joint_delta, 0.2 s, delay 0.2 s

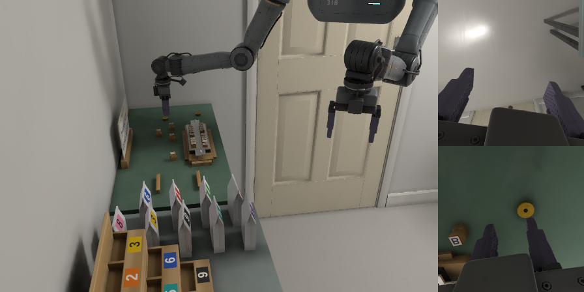R joints 1 20 87 65 3 -86 -29, 59 -749 59, 0 1 -100, -88 -47 0, 39. L joints 34 -14 -17 78 -3 -114 25, 565 29 291, 0 0 -100, 0 -100 0, 94. Torso joints 670. Base. Camera 1543 -14 773, -83 -27 -48, -30 95 -2

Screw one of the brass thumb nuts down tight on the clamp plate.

R489534522437454536446500 B500500500
